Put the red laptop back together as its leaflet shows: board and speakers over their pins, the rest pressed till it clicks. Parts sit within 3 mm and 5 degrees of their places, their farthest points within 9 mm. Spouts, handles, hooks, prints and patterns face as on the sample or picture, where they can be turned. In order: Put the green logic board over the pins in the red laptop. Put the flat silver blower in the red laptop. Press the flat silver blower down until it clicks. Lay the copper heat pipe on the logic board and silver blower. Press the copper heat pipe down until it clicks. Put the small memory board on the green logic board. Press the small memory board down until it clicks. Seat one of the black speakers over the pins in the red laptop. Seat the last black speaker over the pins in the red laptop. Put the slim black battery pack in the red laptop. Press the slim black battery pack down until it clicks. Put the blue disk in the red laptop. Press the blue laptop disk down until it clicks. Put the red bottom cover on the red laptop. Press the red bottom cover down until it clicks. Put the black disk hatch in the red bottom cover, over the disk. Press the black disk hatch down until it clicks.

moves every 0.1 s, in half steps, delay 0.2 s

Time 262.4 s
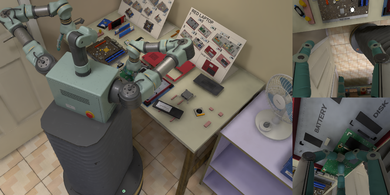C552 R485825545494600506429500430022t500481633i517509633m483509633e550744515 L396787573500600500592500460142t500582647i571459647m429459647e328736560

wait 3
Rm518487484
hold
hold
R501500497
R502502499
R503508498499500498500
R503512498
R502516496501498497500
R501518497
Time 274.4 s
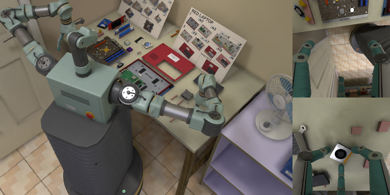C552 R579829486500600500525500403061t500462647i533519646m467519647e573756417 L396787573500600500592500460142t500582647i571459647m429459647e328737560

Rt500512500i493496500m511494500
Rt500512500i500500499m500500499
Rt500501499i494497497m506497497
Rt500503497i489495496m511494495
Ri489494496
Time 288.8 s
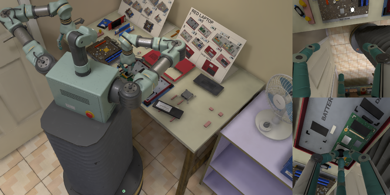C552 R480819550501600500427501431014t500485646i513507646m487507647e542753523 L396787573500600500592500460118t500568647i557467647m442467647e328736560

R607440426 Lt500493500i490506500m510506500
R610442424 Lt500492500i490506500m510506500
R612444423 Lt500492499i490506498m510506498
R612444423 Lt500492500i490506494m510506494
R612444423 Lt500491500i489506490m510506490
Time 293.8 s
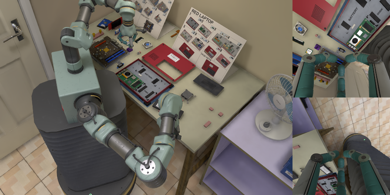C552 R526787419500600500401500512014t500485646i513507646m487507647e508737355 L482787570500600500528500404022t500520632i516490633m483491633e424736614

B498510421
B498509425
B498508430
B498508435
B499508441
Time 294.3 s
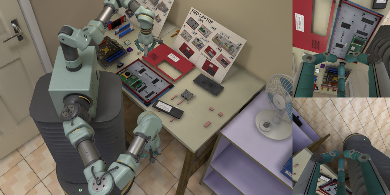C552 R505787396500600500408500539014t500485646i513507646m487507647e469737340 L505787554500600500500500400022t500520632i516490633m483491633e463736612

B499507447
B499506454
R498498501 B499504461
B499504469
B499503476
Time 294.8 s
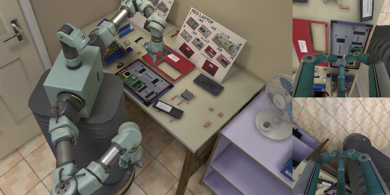C552 R488787385500600500417500556014t500485646i513507646m487507647e440737336 L518787539500600500481500402022t500520632i516490633m483491633e489736604

B499502485
B500500493
hold
hold
hold
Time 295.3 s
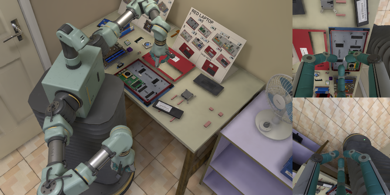C552 R482787382500600500421500561014t500485646i513507646m487507647e429737336 L522787534500600500475500403022t500520632i516490633m483491633e498736599

hold
hold
E511501
E535502
E567504
E601506
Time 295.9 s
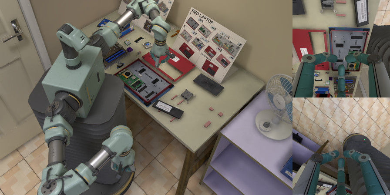C552 R482787382500600500421500561014t500485646i513507646m487507647e429737336 L522787534500600500475500403022t500520632i516490633m483491633e498736599

E630508
E651509
E661509
E659509
E645509
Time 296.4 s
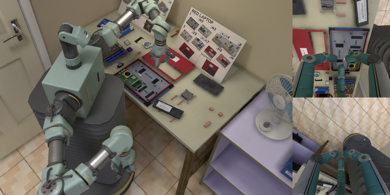C552 R482787382500600500421500561014t500485646i513507646m487507647e429737336 L522787534500600500475500403022t500520632i516490633m483491633e498736599

E622508
E590506
E554503
hold
hold
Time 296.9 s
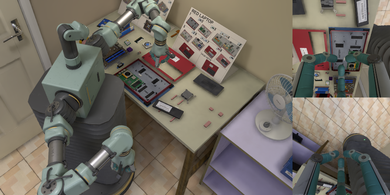C552 R482787382500600500421500561014t500485646i513507646m487507647e429737336 L522787534500600500475500403022t500520632i516490633m483491633e498736599

hold
hold
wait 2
L498500504
L498502510500496500500
L497508524500486500500
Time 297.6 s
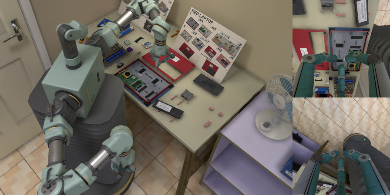C552 R482787382500600500421500561014t500485646i513507646m487507647e429737336 L522787534500600500475500403022t500520632i516490633m483491633e498736599

L494512536501470502500
L494516545501450502500
L493516548503432503500
L493516551503420503500
L493516551501412504500
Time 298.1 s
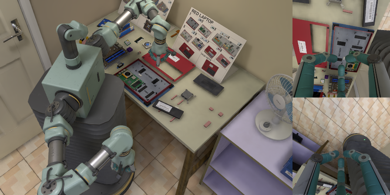C552 R482787382500600500421500561014t500485646i513507646m487507647e429737336 L521789540499600500493500400022t500520632i516490633m483491633e494739603

L495518552501410504500
L495518552500410503500
L496518551500410503500
L493518551500410503500
L493518551498408504500
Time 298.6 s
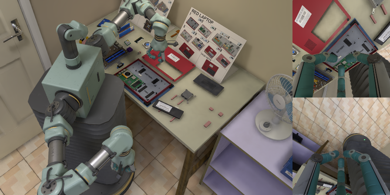C552 R482787382500600500421500561014t500485646i513507646m487507647e429737336 L520793550496600499553502415022t500520632i516490633m483491633e486745609

L493518551498410504500
L493516551498410504500
L493518551498410504500
L493518551498410504500
L493518551497408503500
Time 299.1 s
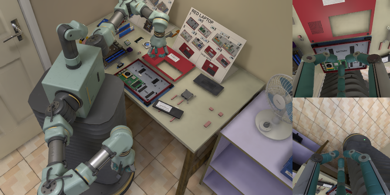C552 R482787382500600500421500561014t500485646i513507646m487507647e429737336 L519798561495600495594503465022t500520632i516490633m483491633e476750614

L493516551497410503500
L493516551497410500500
Re503500500 L496518551497410500500e451524513
L496518551497408500500
L498518549496408501500
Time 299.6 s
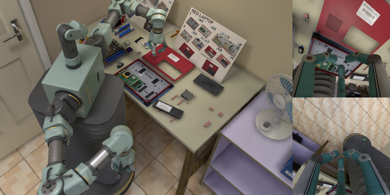C552 R482787382500600500421500561014t500485646i513507646m487507647e429737336 L519802571498599490595505529022t500520632i516490633m483491633e465753618

L498518549497410500500
L499518551496410498500
L500518550497410497500e459526504
L500518550497408497500
L502518548497408497500
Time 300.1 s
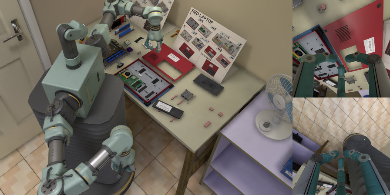C552 R482787382500600500421500561014t500485646i513507646m487507647e430737336 L519806582505599488558507581022t500520632i516490633m483491633e455758620

L503518547497410497500
L506518547497410497500
L506516547497410497500e479522500
L509518548499408496500e486522499
L509518548499408496500e490522498
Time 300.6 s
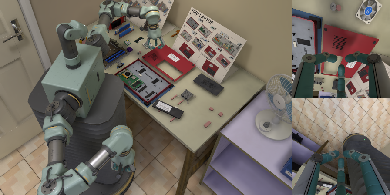C552 R482787382500600500421500561014t500485646i513507646m487507647e430737336 L520810592514599493496508600022t500520632i516490633m483491633e447763620

L511518546500410494500e500514497
L512516545500410494500e503512497
L513518546502410496500e507508499
L516518549502412496500e514508498
L519520553502418496500e520502499
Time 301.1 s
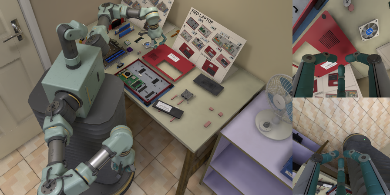C552 R482787382500600500421500561014t500485646i513507646m487507647e430737336 L523815602519598503437510577022t500520632i516490633m483491633e445767620

L522522557500440497500e524502498
L524522556502464499500e520500499
L519516544
L511510528
L503502513
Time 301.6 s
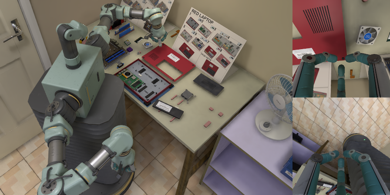C552 R482787382500600500421500561014t500485646i513507646m487507647e430737336 L527820614517598512409510541023t500520632i516490633m483491633e448768620

hold
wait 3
L500496500
L503496500500498500500
L509498508500496497500
L517500517502492496500
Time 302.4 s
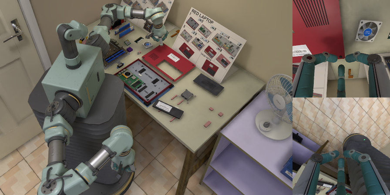C552 R482787382500600500421500561014t500485646i513507646m487507647e430737336 L529821617517598512409510540023t500520632i516490633m483491633e449768620

L529502531503488495500
L538502538505484496500e531474500
L543502545506482495500
L546504548506480495500
L546506550506480495500
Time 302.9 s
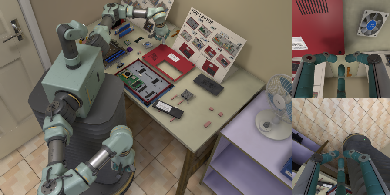C552 R482787382500600500421500561014t500485646i513507646m487507647e430737336 L533821621518597515407512535023t500520632i516490633m483491633e453766620

L547504552505480493500
L544506552505480493500
L544506552508478494500
L543508553508478494500
L541510554508480494500
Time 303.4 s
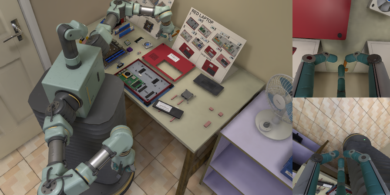C552 R482787382500600500421500561014t500485646i513507646m487507647e430737336 L543823632519596521403514522023t500520632i516490633m483491633e462760618

L537510553506480495500
Re504500499 L534512550506482495500e558482479
L529510543505484496500e554490477
L523510536505486496500e547498481
L515506524e534500484
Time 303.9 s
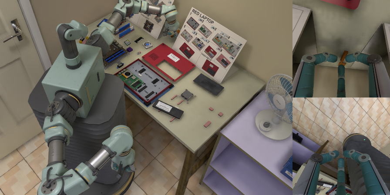C552 R482787382500600500421500561014t500485646i513507646m487507647e429737336 L552826643518594528402517508022t500520632i516490633m483491633e473754615

L509500513e521500490
L502496506502498499500
L498496501
hold
hold
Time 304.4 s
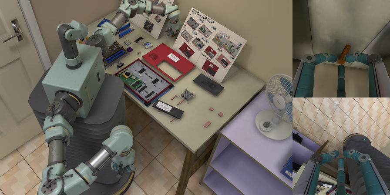C552 R482787382500600500421500561014t500485646i513507646m487507647e429737336 L556828648518593531402518502022t500520632i516490633m483491633e479753613

hold
hold
hold
L497494497
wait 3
L497498500
L498500504
L500506513500502500500
L503512519
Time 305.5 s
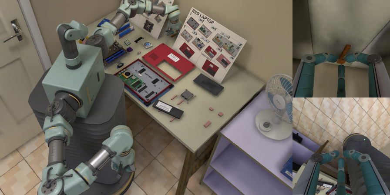C552 R482787382500600500421500561014t500485646i513507646m487507647e429737336 L556828648518593531402518501022t500520632i516490633m483491633e479753613

L505518522
L503522519500502500500
L502518511
L498512504
hold
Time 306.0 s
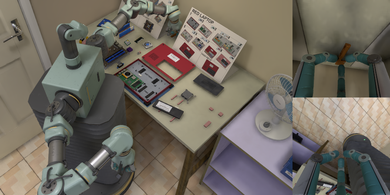C552 R482787382500600500421500561014t500485646i513507646m487507647e429737336 L557831652518593531402518502022t500520632i516490633m483491633e483754611

hold
hold
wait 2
Lt500495500i496503500m505502500
hold
Lt500495500i495503500m505502500
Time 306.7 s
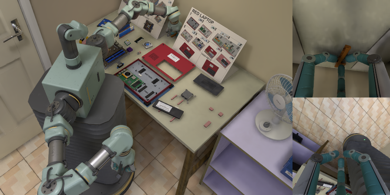C552 R482787382500600500421500561014t500485646i513507646m487507647e429737336 L557833653518593531402518503022t500520632i516490633m483491633e484755611

Lt500496501i496502500m504503500
Lt500500499i498501499m501501499
Lt500499498i496503496m503502497
Lt500498497i494505494m504502496
Li495504496
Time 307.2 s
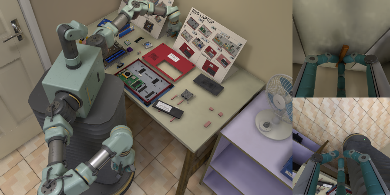C552 R482787382500600500421500561014t500485646i513507646m487507647e429737336 L557833652518593531402518503012t500515633i512492634m489494632e484755611

Lt500495498i496505497m503502499
hold
Li497506497
hold
hold
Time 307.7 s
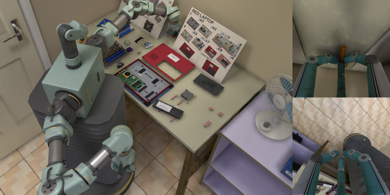C552 R482787382500600500421500561014t500485646i513507646m487507647e429737336 L557833653518593531402518503008t500515633i511491633m494496629e484755611

hold
L497496497500502500500
L496496495
L494496487500504500500
L492496478500506500500t500496497i497508497
L487496466498510501500
L482496460497512503500
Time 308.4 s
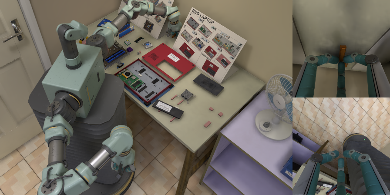C552 R482787382500600500421500561014t500485646i513507646m487507647e429737336 L556833652518594530402518504008t500515633i511491633m494497629e483755611

L477496454497514503500
L474496451497514503500
L473496452496516501500
L471496454494516502500
L468496456494516502500
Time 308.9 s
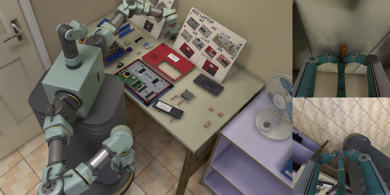C552 R482787382500600500421500561014t500485646i513507646m487507647e429737336 L553833643519594527402516513008t500515632i512492634m494497629e476755614

L469496458497514503500
L472496464497512503500
L477496470497510503500
L483496480
L488498486498504501500
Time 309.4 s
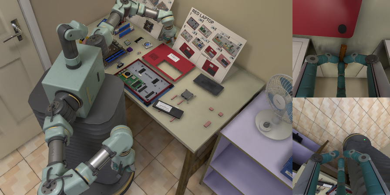C552 R482787382500600500421500561014t500485646i513507646m487507647e430737336 L547833635520595522404515523008t500515632i512492634m494497629e468756617

hold
hold
hold
hold
Lt500498499i498504498
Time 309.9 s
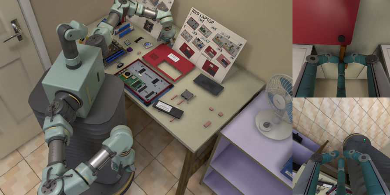C552 R482787382500600500421500561014t500485646i513507646m487507647e430737336 L546833632520596521404515525008t500515632i512492634m494497629e466757618

Lt500500501i499500500
Lt500502500i501499500m499499500
Lt500503500i503498500m497498500
Lt500505499i504498500m496498500
Lt500511501i510495499m486492502
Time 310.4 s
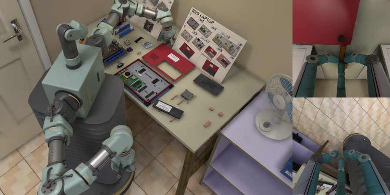C552 R482787382500600500421500561014t500485646i513507646m487507647e430737336 L545833632520596521404515525009t500516633i512492634m494496629e466757618

Lt500511500i511494499m484491503
hold
hold
Li503499500m497498501
Li502499500
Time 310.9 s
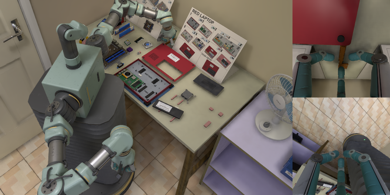C552 R482787382500600500421500561014t500485646i513507646m487507647e430737336 L545833632520596521404515525039t500528633i524486633m477487632e466757618

Lm499499500
L499494498
L499492498i499500500
L500484500
L498474501498498501500
L501466504493492504500
L503466510484482509500
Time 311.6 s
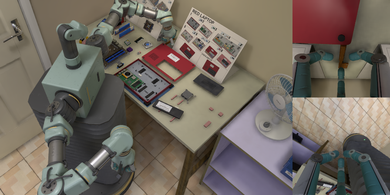C552 R482787382500600500421500561014t500485646i513507646m487507647e430737336 L546833632520596521404515525042t500529632i525485633m475485632e466757618

L509470513475474511500
L511474517471470512500
L514478520468468509500
L514482522468468509500
L514486522470470508500i501500500
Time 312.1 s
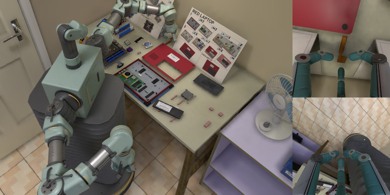C552 R482787382500600500421500561014t500485646i513507646m487507647e430737336 L547827634513599511401511511042t500529632i525485633m475485632e471755616

L511488519474476506500
L510490515481482503500
L506492510490488501500
L502494506
hold
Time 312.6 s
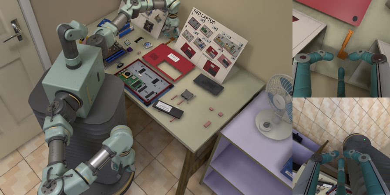C552 R482787382500600500421500561014t500485646i513507646m487507647e429737336 L550825638507599492401506490042t500529632i525485633m475485632e484753611

hold
L497496500500500500500
hold
hold
L497496497
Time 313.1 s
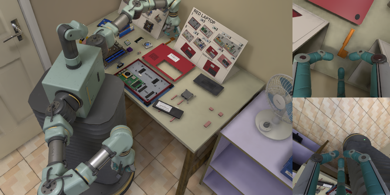C552 R482787382500600500421500561014t500485646i513507646m487507647e429737336 L550825639507599491401506487042t500529632i526485633m475485632e486754609

hold
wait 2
L496500498
L496504498499498498500
L494516500500496500500
L494528500500492500500
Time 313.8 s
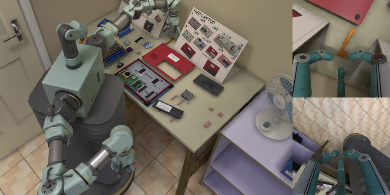C552 R482787382500600500421500561014t500485646i513507646m487507647e429737336 L550825639507599491401506487042t500529632i526485633m475485632e486754609

L494536500500492500500
L495538497500490500500
L496530498
L497518497
hold
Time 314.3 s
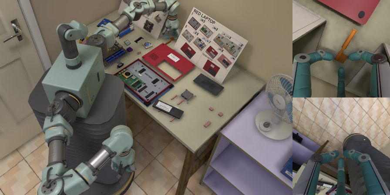C552 R482787382500600500421500561014t500485646i513507646m487507647e429737336 L550832639508599491402506482042t500529632i526485633m475485632e487756609

L499500498
hold
hold
hold
Lt500495500i496502500m503502500
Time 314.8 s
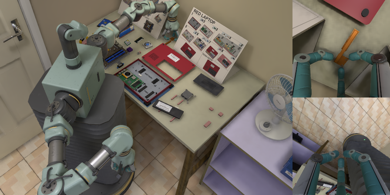C552 R482787382500600500421500561014t500485646i513507646m487507647e429737336 L550834639508599491402506481042t500529632i526485633m475485632e487757609

L494496500t500487500i490506500m510506500
Li490506500m510506500
Lt500491500i489506500m510506500
Lt500501498i496502497m504503497
Lt500501496i495503495m505504495
Lt500500496m505503495
